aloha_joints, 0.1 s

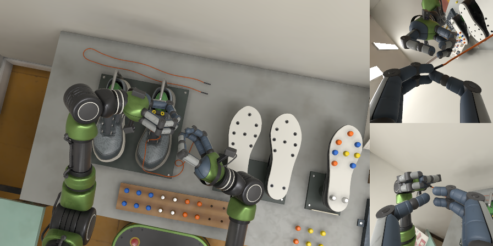R joints -1 5 103 123 -70 49, 599 -20 416, 64 76 11, 52 -33 -79, 5, tips 0 -11 129, 12 11 131, -12 10 131. L joints -1 32 96 51 -95 -100, 618 -14 447, -17 -98 -9, 68 -5 -73, 0, tips 0 4 128, 12 -5 131, -12 -4 130. Torso joints 674. Base. Camera 489 -66 1452, 13 4 -99, 19 -98 -1
[-0.023, 0.565, 1.668, 0.896, -1.651, -1.750, 0.00, 0.000, 0.004, 0.128, 0.012, -0.005, 0.131, -0.012, -0.004, 0.130, -0.019, 0.092, 1.797, 2.144, -1.217, 0.863, 0.04, 0.000, -0.011, 0.129, 0.012, 0.011, 0.131, -0.012, 0.010, 0.131, 0.674, 0.000, 0.000, 0.000]

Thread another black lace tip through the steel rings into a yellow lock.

[-0.023, 0.565, 1.668, 0.896, -1.651, -1.750, 0.00, 0.000, 0.003, 0.128, 0.012, -0.002, 0.130, -0.012, -0.003, 0.129, -0.019, 0.092, 1.797, 2.144, -1.218, 0.862, 0.03, 0.000, -0.011, 0.129, 0.012, 0.010, 0.131, -0.012, 0.010, 0.131, 0.674, 0.000, 0.000, 0.000]
